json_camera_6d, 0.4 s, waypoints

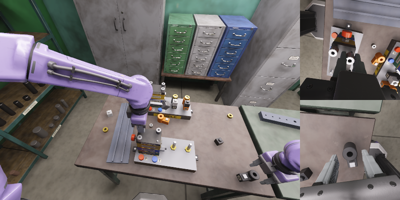R 458 305 524, 0 67 74, 12 74 -67, 54. L -34 110 516, 0 68 74, 10 -73 67, 19. Base. Camera 669, 0 -67 -74
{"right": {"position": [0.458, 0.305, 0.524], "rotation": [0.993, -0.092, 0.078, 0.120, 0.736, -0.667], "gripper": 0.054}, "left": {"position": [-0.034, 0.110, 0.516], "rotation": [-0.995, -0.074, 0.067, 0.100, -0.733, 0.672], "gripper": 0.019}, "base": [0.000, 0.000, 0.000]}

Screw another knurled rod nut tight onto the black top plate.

{"right": {"position": [0.458, 0.305, 0.524], "rotation": [0.993, -0.092, 0.078, 0.120, 0.736, -0.666], "gripper": 0.054}, "left": {"position": [-0.035, 0.110, 0.519], "rotation": [-0.819, 0.427, -0.383, -0.573, -0.607, 0.550], "gripper": 0.000}, "base": [0.000, 0.000, 0.000]}
